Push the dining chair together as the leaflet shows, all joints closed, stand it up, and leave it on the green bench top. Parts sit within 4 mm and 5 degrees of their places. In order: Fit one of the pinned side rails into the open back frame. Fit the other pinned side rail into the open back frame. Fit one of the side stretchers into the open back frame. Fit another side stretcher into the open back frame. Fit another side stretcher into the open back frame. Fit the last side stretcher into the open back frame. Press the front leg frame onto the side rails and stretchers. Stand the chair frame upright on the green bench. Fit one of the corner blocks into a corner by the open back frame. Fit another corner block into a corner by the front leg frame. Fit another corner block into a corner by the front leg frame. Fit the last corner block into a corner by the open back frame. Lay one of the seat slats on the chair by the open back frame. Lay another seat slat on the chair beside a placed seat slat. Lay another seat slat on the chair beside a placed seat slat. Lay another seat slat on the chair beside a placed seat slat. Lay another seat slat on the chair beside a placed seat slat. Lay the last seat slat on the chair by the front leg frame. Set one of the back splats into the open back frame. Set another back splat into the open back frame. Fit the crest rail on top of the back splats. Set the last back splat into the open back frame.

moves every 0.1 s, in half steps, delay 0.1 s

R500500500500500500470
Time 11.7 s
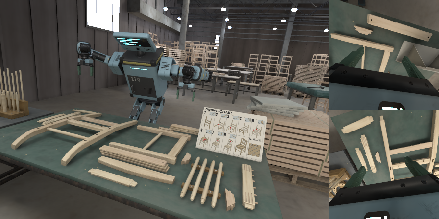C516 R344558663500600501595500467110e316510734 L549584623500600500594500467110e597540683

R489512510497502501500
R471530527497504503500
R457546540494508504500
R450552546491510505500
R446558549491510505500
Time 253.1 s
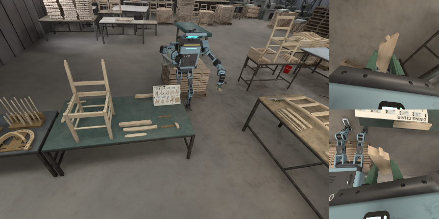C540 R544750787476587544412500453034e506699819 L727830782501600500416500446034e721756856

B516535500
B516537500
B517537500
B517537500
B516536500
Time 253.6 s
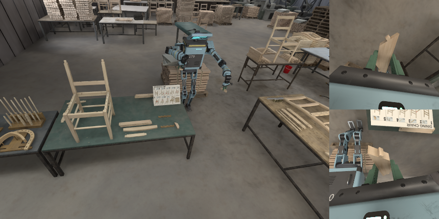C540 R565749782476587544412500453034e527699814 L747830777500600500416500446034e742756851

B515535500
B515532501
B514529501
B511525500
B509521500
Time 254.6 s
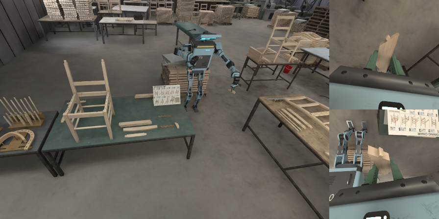C540 R591750775476586544412500453034e551699807 L773830771500600500416500446034e765756845

B512499502
B518499503
B525500503
B532500504
B538500505
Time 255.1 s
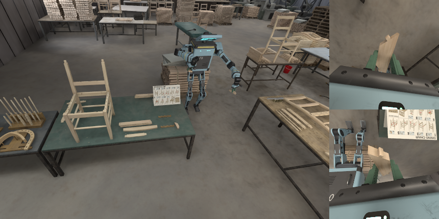C540 R593750766476587544412500452034e553699796 L775830763501600500416500445034e768756836

B543499507
B548499507
B552499508
B557499508
B561499509
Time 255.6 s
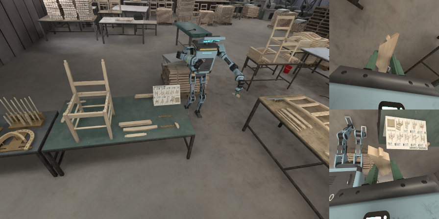C540 R600749740475587543414500450034e561699767 L783830742501600500418500443034e774756813

B565498509
B567498510
B570499510
B572499510
B573499510
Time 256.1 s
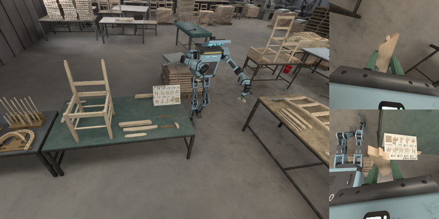C540 R612750703473587542415500447034e571699728 L794830711501600500420500440034e783756781

B574499511
B574499511
B574498511
B572498511
B571499510
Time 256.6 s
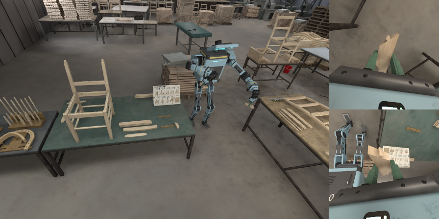C540 R627750662471586541418500443034e585699685 L809830677501600500422500437034e794756747

B569499510
B566499510
B563498509
B559498508
B555499508
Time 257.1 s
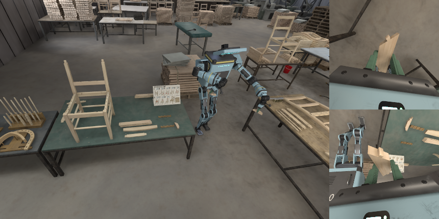C540 R641750625470586540420500440034e598699648 L823830648500600500425500434034e805756718

B551499508
B546499507
B540499506
B534499505
B529499504
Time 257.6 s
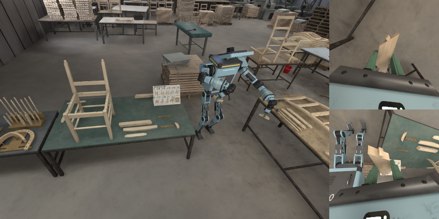C540 R653750600469586540421500438034e608699624 L833830627500600500426500432034e813756698

B523500503
B516500502
B510500501
hold
B503500498
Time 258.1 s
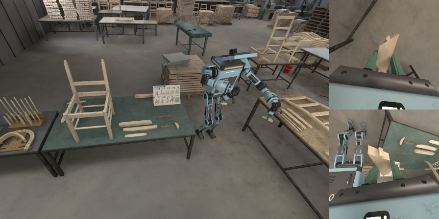C540 R657750591469586539422500438034e612699616 L837830620500600500427500432034e816756691

B507500493
B514501488
B520502483
B526502478
B531502474
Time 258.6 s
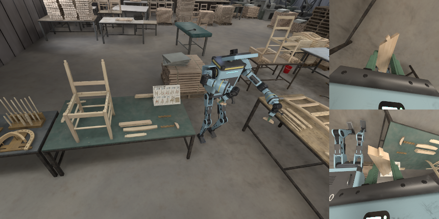C540 R654750587470587540419500441034e610699613 L836830608501600500424500435034e818756678

B535502469
B540502465
B545503461
B549503457
B553502453
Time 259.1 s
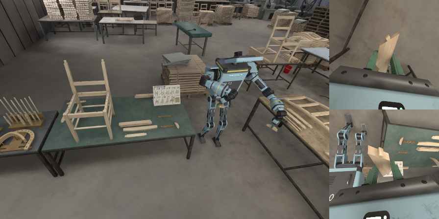C540 R646749575476587544413500452034e605699605 L829830572501600500417500445034e820756642

B557502450
B560503448
B563503445
B566502442
B569502439
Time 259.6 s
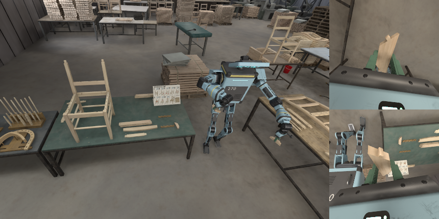C540 R631749558485587548405500469034e596699595 L810830520500600500407500462034e814756588

B571502438
B572502436
B574502435
B575503435
B575503434
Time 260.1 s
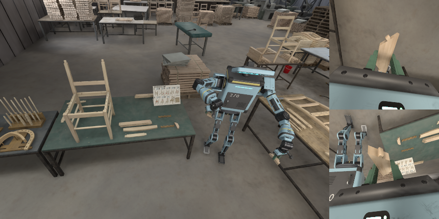C540 R608749541496587550400500493034e583699586 L773830462500600500401500485034e793756527

B575502434
B575502434
B574502435
B572502436
B571502438
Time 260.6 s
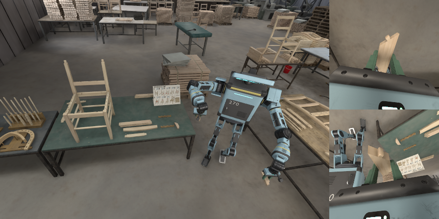C540 R581750530509587549402500518034e568699580 L721830413500600500400500510034e757756472

B569502440
B567503441
B564503444
B561502446
B557502449
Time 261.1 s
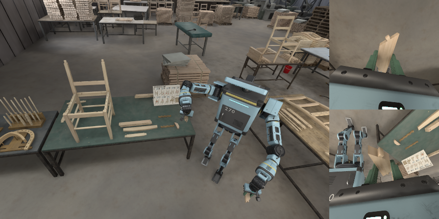C540 R555750526519587546408500539034e554699578 L667830382500600500405500531034e715756432

B554503452
B550503457
B546502460
B541502464
B536502468
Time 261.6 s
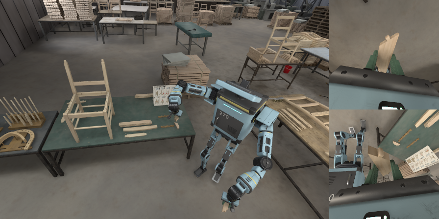C540 R535750527527586543415500553034e543699578 L621830366500600500412500547034e679756408

B531502473
B525502478
B520502482
B515501487
B510501491
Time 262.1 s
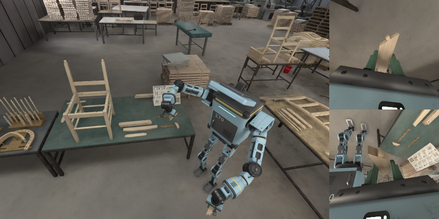C540 R525750529530586540421500561034e538699579 L596830361500600499416500554034e660756399

hold
B502500499
B505500498
B510500496
B514499494
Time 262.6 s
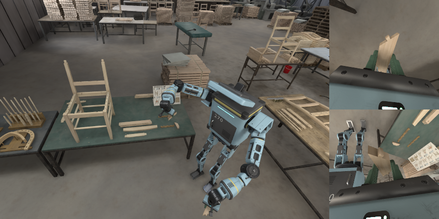C540 R524749530531587539421500562034e536699579 L592830361500600499417500556034e656756397

B519499492
B523499490
B527499488
B530498486
B534498484
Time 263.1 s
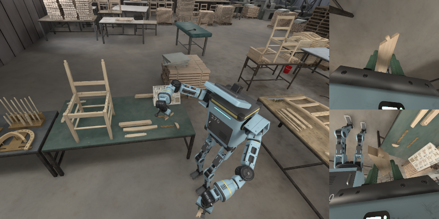C540 R514749529532587538424500565034e527699577 L576830357500600499419500558034e640756391

B538498483
B542498481
B545497480
B548497479
B552497477
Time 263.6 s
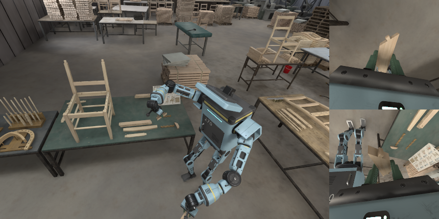C540 R495749527535587536428500570034e512699575 L546830352500600499423500564034e611756380

B555497475
B558496474
B561496473
B563496472
B566496471
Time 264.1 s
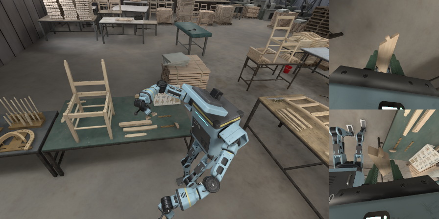C540 R470749527538587532435500576034e491699573 L504830348500600499430500571034e570756370

B567495470
B569495469
B570495468
B573495467
B574495467
